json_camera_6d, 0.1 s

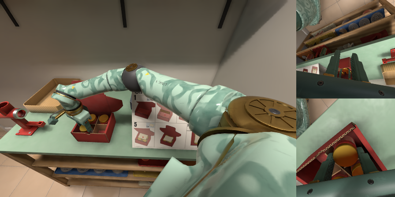R -317 143 588, -1 75 66, -89 -31 34, 49. L -508 235 252, 25 48 84, -75 -46 48, 24. Base. Head -48 42. Camera 581, 0 -74 -67
{"right": {"position": [-0.317, 0.143, 0.588], "rotation": [-0.462, 0.584, -0.668, -0.887, -0.312, 0.340], "gripper": 0.049}, "left": {"position": [-0.508, 0.235, 0.252], "rotation": [-0.618, 0.748, -0.243, -0.747, -0.461, 0.479], "gripper": 0.024}, "base": [0.000, 0.000, 0.000], "head": [-0.839, 0.732]}

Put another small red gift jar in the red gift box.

{"right": {"position": [-0.316, 0.148, 0.592], "rotation": [-0.461, 0.585, -0.668, -0.887, -0.313, 0.339], "gripper": 0.039}, "left": {"position": [-0.508, 0.235, 0.252], "rotation": [-0.618, 0.748, -0.243, -0.747, -0.462, 0.479], "gripper": 0.024}, "base": [0.000, 0.000, 0.000], "head": [-0.838, 0.732]}
